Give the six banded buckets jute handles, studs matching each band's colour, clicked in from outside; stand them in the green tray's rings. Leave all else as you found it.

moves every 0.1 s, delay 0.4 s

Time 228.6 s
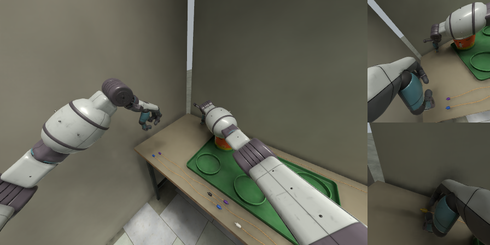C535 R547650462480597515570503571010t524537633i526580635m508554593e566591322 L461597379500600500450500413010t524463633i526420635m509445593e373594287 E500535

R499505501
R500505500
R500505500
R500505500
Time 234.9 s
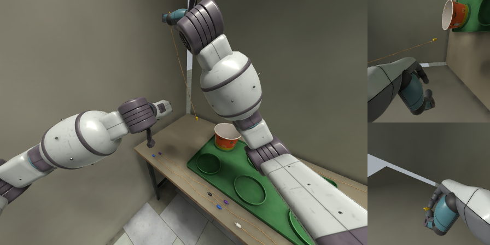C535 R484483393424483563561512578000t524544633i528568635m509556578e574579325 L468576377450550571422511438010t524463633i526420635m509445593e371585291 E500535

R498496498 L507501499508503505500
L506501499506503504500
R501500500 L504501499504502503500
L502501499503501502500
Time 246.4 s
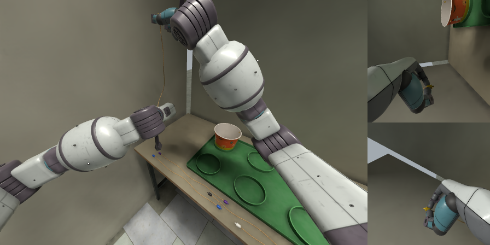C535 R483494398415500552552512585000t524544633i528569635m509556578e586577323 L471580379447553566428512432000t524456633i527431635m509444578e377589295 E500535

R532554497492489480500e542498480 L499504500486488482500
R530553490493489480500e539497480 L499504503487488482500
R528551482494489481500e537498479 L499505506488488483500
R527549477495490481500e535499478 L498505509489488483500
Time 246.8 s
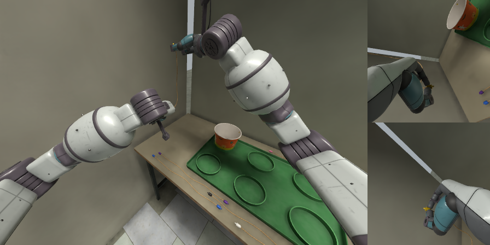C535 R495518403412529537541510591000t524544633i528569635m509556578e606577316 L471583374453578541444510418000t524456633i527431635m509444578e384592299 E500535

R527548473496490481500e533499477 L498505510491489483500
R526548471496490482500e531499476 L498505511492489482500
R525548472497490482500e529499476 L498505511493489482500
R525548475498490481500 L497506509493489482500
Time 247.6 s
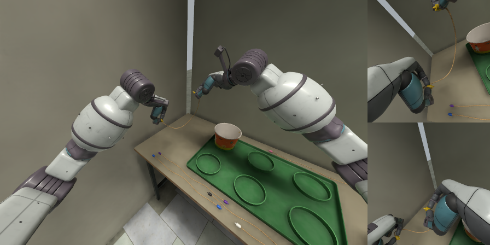C535 R520563383435576509518504598000t524544633i528569635m509556578e634577296 L472588379496600505478503402000t524456633i527431635m509444578e393603298 E500535

R518537498501493486500e508498491 L498505496497491486500
R512524499500496491500 L499504497499494491500
R506512499500498495500 L499502499500497495500
hold
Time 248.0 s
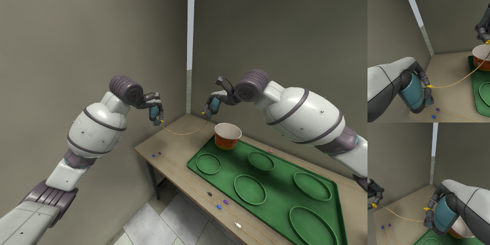C535 R532585379458591501504501600000t524544633i528569635m509556578e641578289 L472591379526597499495501400000t524456633i527431635m509444578e394613291 E500535

hold
hold
hold
hold
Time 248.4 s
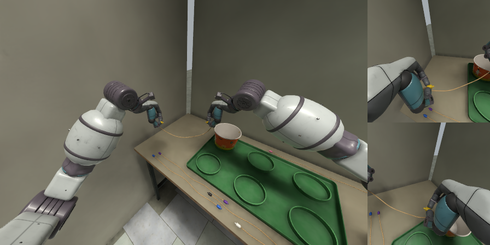C535 R535592379466594500499500600000t524544633i528569635m509556578e643578287 L472592378535594500501500400000t524456633i527431635m509444578e394617288 E500535

hold
hold
hold
hold
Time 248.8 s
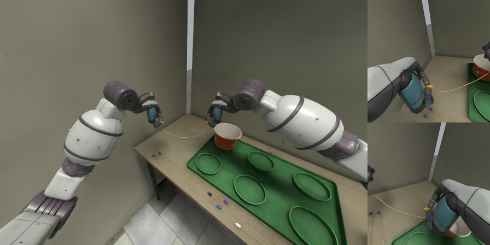C535 R535592379466594500500500600000t524544633i528569635m509556578e643578287 L472592378534594500501500400000t524456633i527431635m509444578e394617288 E500535

hold
hold
B499501497
B493505485
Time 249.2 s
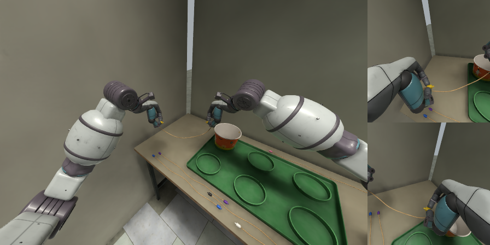C535 R535592379466594500500500600000t524544633i528569635m509556578e643578287 L472592378534594500501500400000t524456633i527431635m509444578e394617288 E500535

B485512467
B478518451
B475521442
B474521441
B477519448
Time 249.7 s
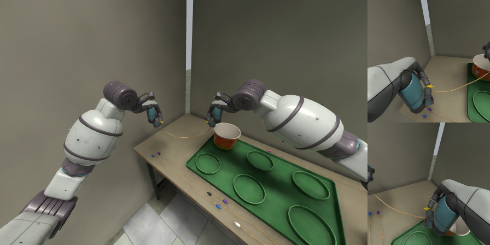C535 R535593378466594499500500600000t524544633i528569635m509556578e643578283 L472593378534594499501499400000t524456633i527431635m509444578e395617287 E500535

B484513463
B493506482
hold
hold
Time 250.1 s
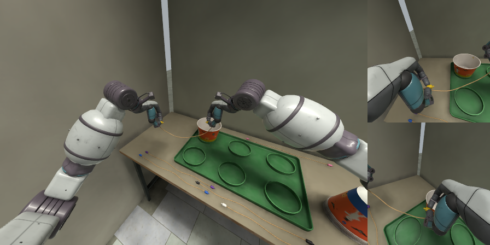C535 R535592379466594500500500600000t524544633i528569635m509556578e643578284 L472592379534594500501500400000t524456633i527431635m509444578e395617289 E500535

hold
hold
hold
hold
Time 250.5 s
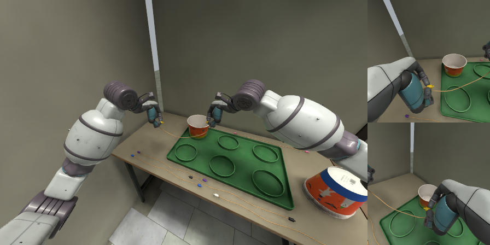C535 R535592379466594500500500600000t524544633i528569635m509556578e643578288 L472592378534594500501500400000t524456633i527431635m509444578e394617288 E500535

hold
hold
hold
hold
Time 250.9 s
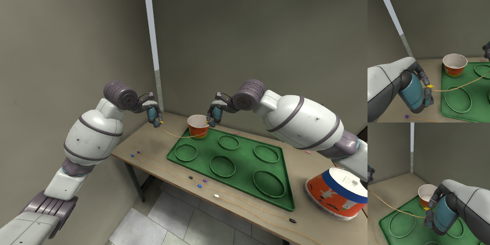C535 R535592379466594500500500600000t524544633i528569635m509556578e643578288 L472592379534594500501500400000t524456633i527431635m509444578e394617288 E500535

hold
hold
hold
hold
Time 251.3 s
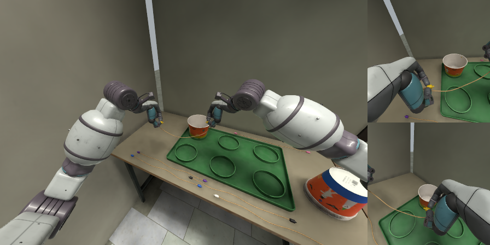C535 R535592379466594500500500600000t524544633i528569635m509556578e643578287 L472592378534594500501500400000t524456633i527431635m509444578e394617288 E500535

hold
hold
hold
hold
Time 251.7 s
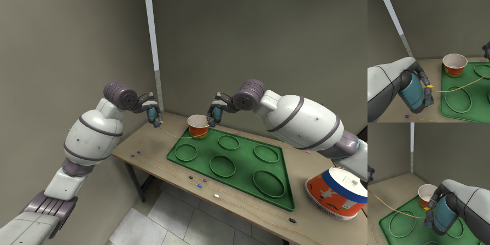C535 R535592379466594500500500600000t524544633i528569635m509556578e643578287 L472592378534594500501500400000t524456633i527431635m509444578e394617288 E500535

R501501501 L501501500
R506506505 L508506502500497500500
R514513511501500499500 L517513504501492500500
R525523520502501498500 L531523507502486500500
R534532528503501498500 L542531510502482500500
R540535533504501498500 L551534513502478501500t502491496
R543534535505501498500 L554534513503476501500
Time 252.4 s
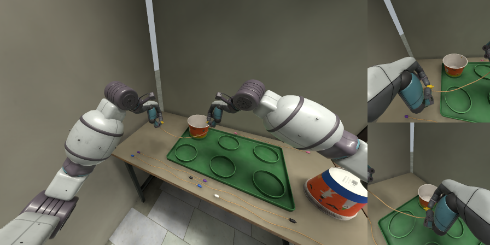C535 R537594380466594500499500600000t524544633i528569635m509556578e644579286 L474594379534594501504500400000t524456633i527431635m509444578e397619288 E500535

R541533534505501498500e505504491 L552533512504477501500
R536533529504501498500 L546533510503480501500
R525527521503501498500 L533528508502486501500e535508502
R515521513 L520522505501491501500e520505500
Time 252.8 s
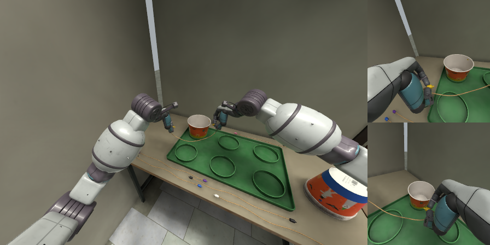C535 R551607392470595504500495600000t524544633i528569635m509556578e646582281 L492607384533594513531502405000t524456633i527431635m509444578e416626290 E500535

R506511506 L508511502
hold
L500500499501500500500
R499500499501500499500 L500500500
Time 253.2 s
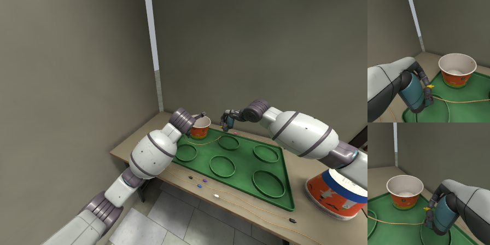C535 R565620404472596509501491600000t524544633i528569635m509556578e646584279 L508619389527594523554505416000t524456633i527431635m509444578e431630291 E500535

hold
hold
hold
hold
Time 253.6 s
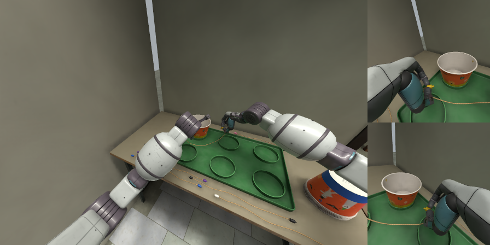C535 R566621405472596509501491600000t524544633i528569635m509556578e646585279 L510621389526593524556506417000t524456633i527431635m509444578e432631291 E500535

hold
hold
hold
hold
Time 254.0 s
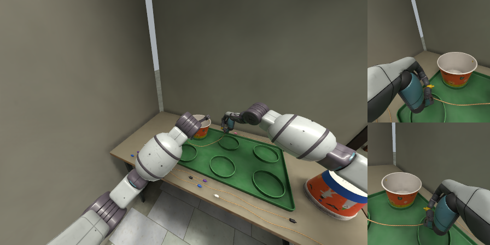C535 R566622405473596510501490599000t524544633i528569635m509556578e646585279 L510621389526593524556506417000t524456633i527431635m509444578e432631291 E500535

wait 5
R500500501 L500500501
R499500506 L498501505
R497501512 L496502511
R494503521500499498500 L494504521499500501500
R492504529501499497500 L492505530e492484515
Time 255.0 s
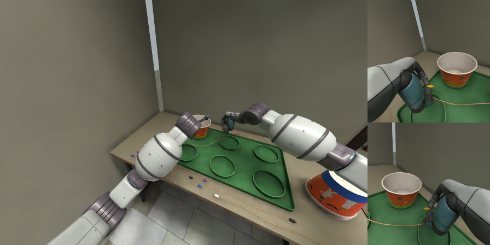C535 R566622405473596510501490599000t524544633i528569635m509556578e646585279 L509621389526593524556506417000t524456633i527431635m509444578e432631291 E500535

R490504534501499497500 L491505534500500501500e485477519
R490505535 L489504535e490480516
R491503533501500498500 L490503533e498486512
R493502530 L492503530500500500500
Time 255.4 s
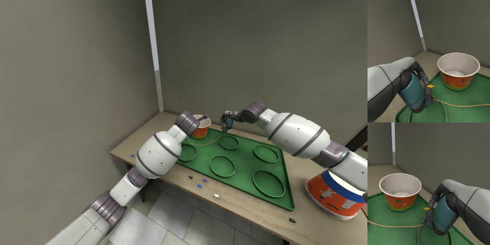C535 R564622411474596510500490599000t524544633i528569635m509556578e640586286 L508622396525594523556506417000t524456633i527431635m509444578e431627295 E500535

R493501527 L493501528
R494502525 L494501525
R495501519 L495501519
R496501512 L496501512
